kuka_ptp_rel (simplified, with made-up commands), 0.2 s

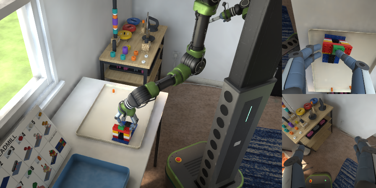R joints 25 -10 126 55 -92 62, 512 -275 361, 72 1 -69, 1 -100 0, 126, tips 0 -75 146, 12 74 147, -12 74 147. L joints 103 -5 93 36 -65 117, 55 610 121, 1 2 -100, 67 74 2, 36, tips 0 26 144, 12 -28 147, -12 -27 146. Torso joints 829. Base. Camera -880 1024 1166, 69 -36 -63, -44 -90 4

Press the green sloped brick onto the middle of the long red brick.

R: PTP_REL {A1 0.03, A2 0.05, A3 -0.03, A4 0.03, A5 -0.04, A6 0.01}
L: PTP_REL {A1 -0.09, A2 -0.29, A3 1.34, A4 -0.30, A5 -0.79, A6 0.72}
L: GRIP(40.8)
L: SET_thumb({thumb_x 0.0, thumb_y 1.5, thumb_z -0.1})
